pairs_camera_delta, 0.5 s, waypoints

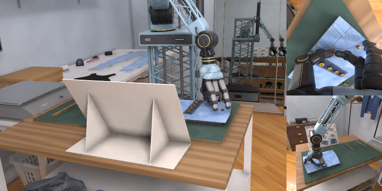R 307 30 1454, 10 98 17, 27 14 -95, 3, tips 0 -15 159, 30 94 177, 0 11 160, -30 95 176. Base. Camera 520, -7 -95 -29

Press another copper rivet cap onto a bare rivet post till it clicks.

position x=+1 y=+5 z=+2 grip=-3 thumb thumb_x=+0 thumb_y=+9 thumb_z=-5 index index_x=+0 index_y=+0 index_z=+0 middle middle_x=+0 middle_y=-13 middle_z=-8 ring ring_x=+0 ring_y=+0 ring_z=+0 | base forward=+0 left=+0 turn_left=+0.0
